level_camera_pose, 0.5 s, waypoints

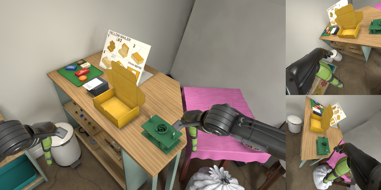R 162 560 416, 0 100 0, -15 0 99, 96, tips 15 -12 123, 21 106 124, 4 106 125, -13 107 122, -28 104 102. L -302 559 367, 0 100 0, 15 0 -99, 96, tips 15 12 123, 21 -106 124, 4 -106 125, -13 -107 122, -28 -104 102. Base. Camera 883, 0 67 75, 100 0 0
R540640354500600500485500599096t500500500i500500500m500500500r500500500l500500500 L425640342500600500515500401096t500500500i500500500m500500500r500500500l500500500 B500500500

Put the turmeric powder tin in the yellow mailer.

L424640342500600500515500401096 B584630400
